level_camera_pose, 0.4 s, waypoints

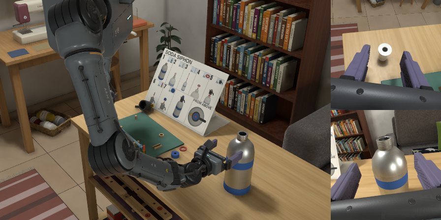R 209 840 1158, 67 7 74, 74 0 -67, 94. L -304 959 1675, -27 59 76, 94 0 33, 54. Base. Camera 1847, 0 51 86, 100 0 0
R552710540567507574574500433094 L424740669473559576594500533054 B500500500

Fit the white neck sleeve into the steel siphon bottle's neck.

R566713555 L421748677473558577594500533054
